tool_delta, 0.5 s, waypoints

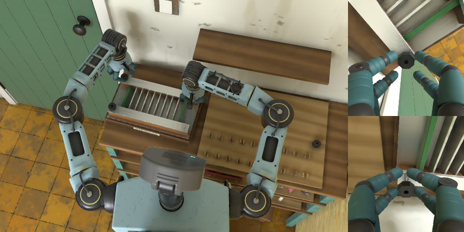R 40 1302 697, 2 99 14, -99 0 16, 5, tips 18 -12 129, 19 9 127, -19 21 131, -19 -20 131. L -238 1297 803, 0 100 0, -80 0 -60, 25, tips 19 20 131, 19 -21 131, -19 -21 131, -19 20 131. Base. Camera 1409, -3 90 43, 100 3 0

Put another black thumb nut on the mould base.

R500500500500500500495t500505498i500494497m500481493r500519493 Lt500500500i500500500m500500500r500500500 B500500500
